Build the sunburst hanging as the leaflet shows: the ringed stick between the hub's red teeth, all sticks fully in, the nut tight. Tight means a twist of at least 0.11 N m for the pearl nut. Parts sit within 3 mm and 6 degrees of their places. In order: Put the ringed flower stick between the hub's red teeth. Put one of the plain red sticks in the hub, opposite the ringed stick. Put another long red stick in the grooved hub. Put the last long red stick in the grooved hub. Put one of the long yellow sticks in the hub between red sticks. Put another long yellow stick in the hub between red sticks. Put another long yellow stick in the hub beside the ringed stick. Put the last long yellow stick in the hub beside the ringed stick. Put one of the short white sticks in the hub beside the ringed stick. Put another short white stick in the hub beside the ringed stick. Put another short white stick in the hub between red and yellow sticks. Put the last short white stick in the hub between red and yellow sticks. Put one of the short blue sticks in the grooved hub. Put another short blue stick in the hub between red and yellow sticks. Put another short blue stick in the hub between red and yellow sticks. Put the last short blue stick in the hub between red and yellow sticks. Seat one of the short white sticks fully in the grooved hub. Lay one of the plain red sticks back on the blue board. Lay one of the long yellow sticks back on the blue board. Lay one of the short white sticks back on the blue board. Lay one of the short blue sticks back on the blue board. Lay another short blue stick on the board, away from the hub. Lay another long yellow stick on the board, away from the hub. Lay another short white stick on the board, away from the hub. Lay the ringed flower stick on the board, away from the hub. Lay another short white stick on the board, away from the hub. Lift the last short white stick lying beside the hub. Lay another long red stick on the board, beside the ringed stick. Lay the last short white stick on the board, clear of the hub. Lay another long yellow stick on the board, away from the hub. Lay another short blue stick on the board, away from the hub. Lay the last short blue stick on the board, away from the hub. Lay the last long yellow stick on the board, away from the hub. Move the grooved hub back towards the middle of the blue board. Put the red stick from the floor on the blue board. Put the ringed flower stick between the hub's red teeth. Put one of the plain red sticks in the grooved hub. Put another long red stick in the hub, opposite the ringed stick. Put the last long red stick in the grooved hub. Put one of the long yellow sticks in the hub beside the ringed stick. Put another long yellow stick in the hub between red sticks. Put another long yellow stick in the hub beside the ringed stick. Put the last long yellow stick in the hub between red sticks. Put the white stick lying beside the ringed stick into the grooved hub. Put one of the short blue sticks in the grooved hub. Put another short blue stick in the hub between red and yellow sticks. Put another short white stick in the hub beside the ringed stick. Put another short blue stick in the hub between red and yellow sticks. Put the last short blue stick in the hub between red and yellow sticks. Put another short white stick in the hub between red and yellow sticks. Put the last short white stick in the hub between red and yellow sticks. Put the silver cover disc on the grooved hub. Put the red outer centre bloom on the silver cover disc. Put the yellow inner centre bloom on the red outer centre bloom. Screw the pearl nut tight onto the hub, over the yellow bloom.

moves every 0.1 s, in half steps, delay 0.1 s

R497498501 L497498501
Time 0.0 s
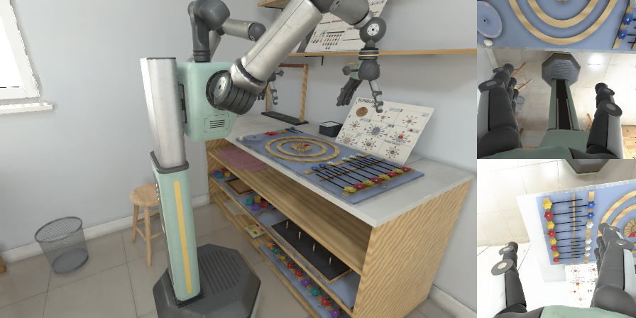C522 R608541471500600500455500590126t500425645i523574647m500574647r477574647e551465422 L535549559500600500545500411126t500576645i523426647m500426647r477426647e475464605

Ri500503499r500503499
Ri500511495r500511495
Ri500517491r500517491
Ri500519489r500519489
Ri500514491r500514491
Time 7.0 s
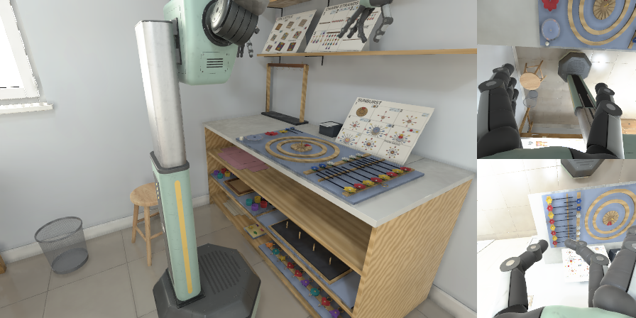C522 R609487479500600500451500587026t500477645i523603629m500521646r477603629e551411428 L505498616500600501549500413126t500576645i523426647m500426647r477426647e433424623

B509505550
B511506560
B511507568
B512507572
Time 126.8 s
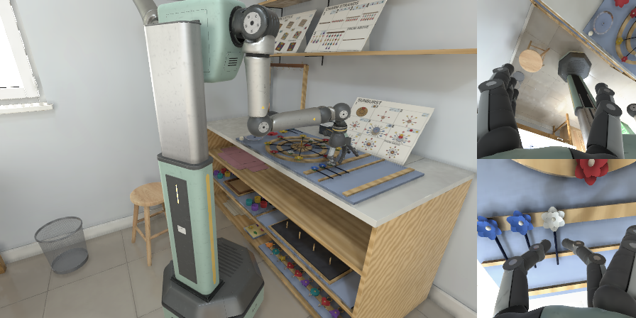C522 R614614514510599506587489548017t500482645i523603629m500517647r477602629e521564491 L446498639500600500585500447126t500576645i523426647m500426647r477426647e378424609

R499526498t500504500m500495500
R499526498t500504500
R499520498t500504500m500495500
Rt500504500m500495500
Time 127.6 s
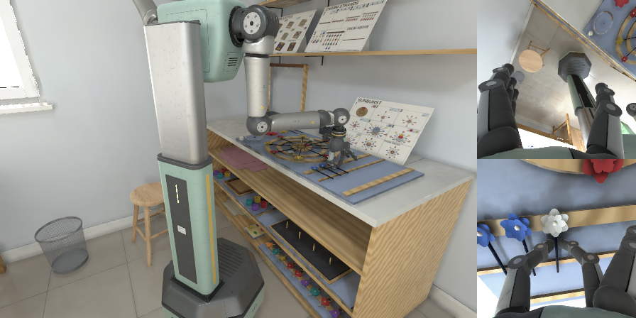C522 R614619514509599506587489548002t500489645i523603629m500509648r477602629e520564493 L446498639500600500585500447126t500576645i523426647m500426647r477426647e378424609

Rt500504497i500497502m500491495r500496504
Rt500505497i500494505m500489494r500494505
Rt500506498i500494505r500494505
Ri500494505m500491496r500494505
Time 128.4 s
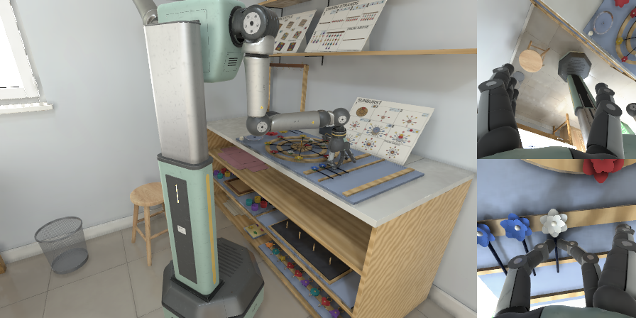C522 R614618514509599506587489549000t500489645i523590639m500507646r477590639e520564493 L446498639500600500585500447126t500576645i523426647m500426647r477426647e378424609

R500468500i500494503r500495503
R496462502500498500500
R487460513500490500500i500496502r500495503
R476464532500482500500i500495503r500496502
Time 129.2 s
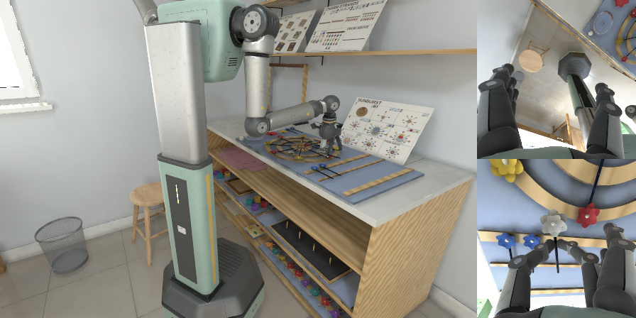C522 R599607535507599508565489576000t500489645i523579645m500507646r477582644e517564488 L446498639500600500585500447126t500576645i523426647m500426647r477426647e378424609

R426498602503448501500m500491497r500497501
R426500602503448501500r500497501
R427500604503448501500
R427498604503448501500
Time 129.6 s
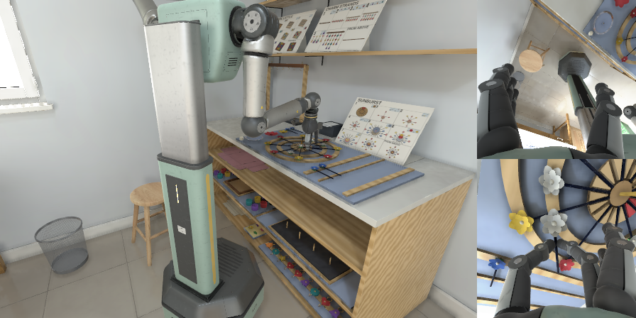C522 R585607555504599510535489593000t500489645i523578645m500507647r477578645e515564490 L446498639500600500585500447126t500576645i523426647m500426647r477426647e378424609

R427498604503448501500
R430502596501450502500
R440518582501458502500
R454534564503468501500
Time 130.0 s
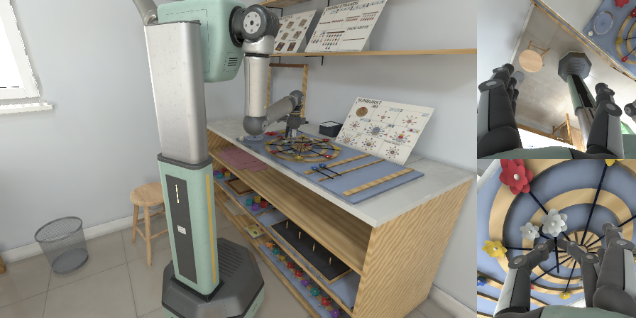C522 R570609576500599510499490599000t500489645i523578645m500507647r477578645e517564496 L446498639500600500585500447126t500576645i523426647m500426647r477426647e378424609

R471530539503478501500
R486516521503488501500
R495506507
hold
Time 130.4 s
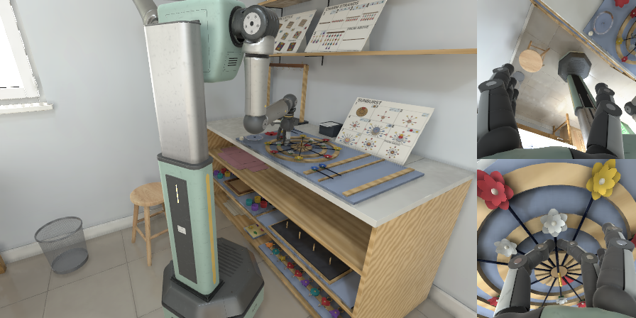C522 R565614582498599511488489599000t500489645i523578645m500507647r477578645e517564499 L446498639500600500585500447126t500576645i523426647m500426647r477426647e378424609

hold
hold
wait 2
R502500495
hold
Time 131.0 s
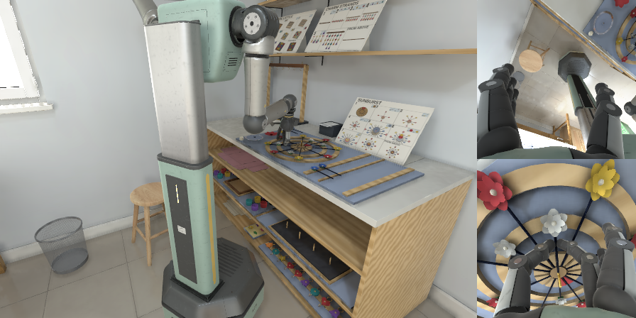C522 R565614582498599511488489599000t500489645i523578645m500507647r477578645e517564499 L446498639500600500585500447126t500576645i523426647m500426647r477426647e378424609

hold
hold
R499508498
R498516501500498500500
R497518499
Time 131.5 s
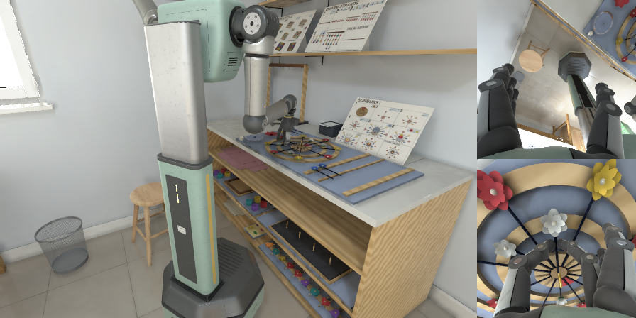C522 R565615582498599511488489599000t500489645i523578645m500507647r477578645e517564499 L446498639500600500585500447126t500576645i523426647m500426647r477426647e378424609

R499516498
R501512497
R504506498
R505502497
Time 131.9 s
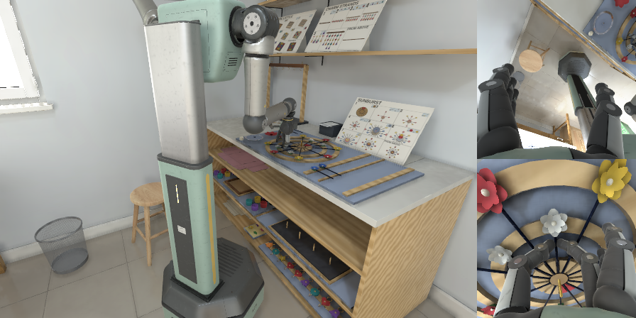C522 R565618582498599511487489599000t500489645i523578645m500507647r477578645e517564499 L446498639500600500585500447126t500576645i523426647m500426647r477426647e378424609

R506500499
R506500499
hold
hold
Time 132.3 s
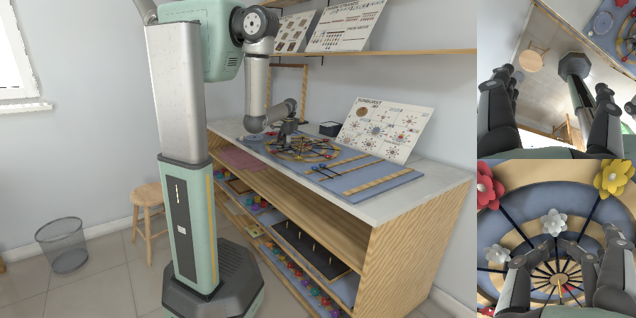C522 R566619582498599511488489599000t500489645i523578645m500507647r477578645e517564500 L446498639500600500585500447126t500576645i523426647m500426647r477426647e378424609

R499498498
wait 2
Rt500503499m500495498
Rt500501500m500499500
Rt500499500m500501500
hold
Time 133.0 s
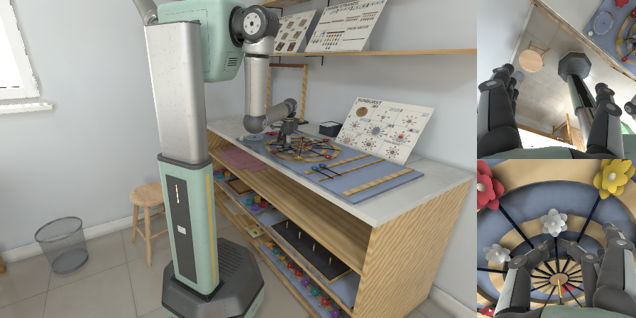C522 R566619582498599511488489599004t500488645i523578645m500509647r477578645e517564500 L446498639500600500585500447126t500576645i523426647m500426647r477426647e378424609

Rt500499500m500501500
Rt500498500
Rt500494499i500502499m500505499r500502499
Rt500493500i500513493m500508499r500512494
Ri500517490r500517491
Rt500497500i500518488
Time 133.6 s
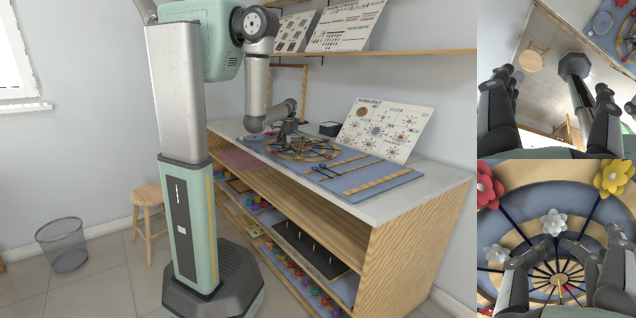C522 R566619582498599511488489599015t500482645i523588640m500515646r477588640e517564500 L446498639500600500585500447126t500576645i523426647m500426647r477426647e378424609

Rt500499500m500502500r500512491
Ri500509493
R501494497t500501500r500507494
R501486497i500504497
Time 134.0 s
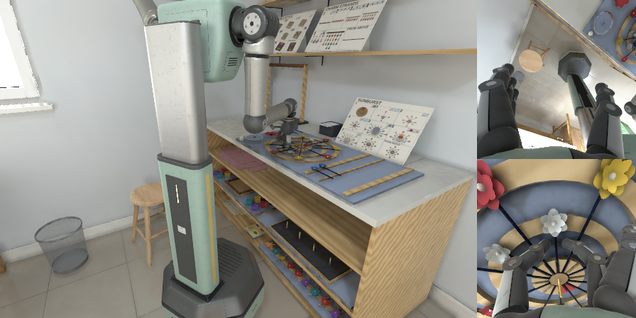C522 R566618582498599511488489599018t500481645i523601631m500517646r477596635e517564500 L446498639500600500585500447126t500576645i523426647m500426647r477426647e378424609

R502476495500502500500
R504470489500504500500
R511468477500510500500
R520470456500518500500
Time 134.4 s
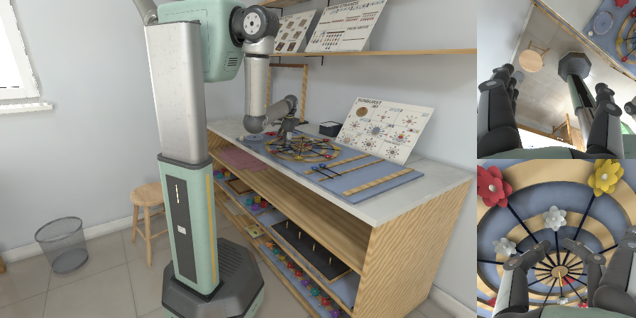C522 R568611579499599511493489599017t500482645i523603629m500517646r477602629e517564499 L446499639500600500585500447126t500576645i523426647m500426647r477426647e378424609

R532478435500528500500
R543488411500538500500
R549496397498546501500e487500453
R551498392498550501500
